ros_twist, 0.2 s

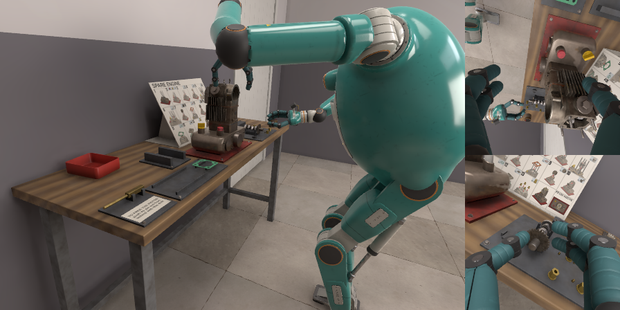R 462 -306 771, 95 27 -17, 32 -84 44, 27, tips 0 -25 145, 12 20 147, -12 19 146. L 487 113 973, 5 -25 -97, 99 17 0, 103, tips 0 61 146, 12 -60 147, -12 -60 147. Base. Camera 60 1031 1063, 39 -86 -33, -91 -42 4

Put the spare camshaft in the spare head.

right_twist: {linear: {x: 0.006, y: 0.026, z: -0.106}, angular: {x: 1.38, y: -0.75, z: -1.04}}
right_gripper: {position: 0.019}
right_thumb: {thumb_x: 0.000, thumb_y: 0.010, thumb_z: 0.003}
right_index: {index_x: 0.000, index_y: 0.008, index_z: 0.004}
right_middle: {middle_x: 0.000, middle_y: 0.006, middle_z: 0.004}
left_twist: {linear: {x: 0.000, y: 0.000, z: 0.000}, angular: {x: 0.00, y: 0.00, z: 0.00}}
left_gripper: {position: 0.103}
left_thumb: {thumb_x: 0.000, thumb_y: 0.000, thumb_z: 0.000}
left_index: {index_x: 0.000, index_y: 0.000, index_z: 0.000}
left_middle: {middle_x: 0.000, middle_y: 0.000, middle_z: 0.000}
cmd_vel: {linear: {x: 0.000, y: 0.000}, angular: {z: 0.00}}
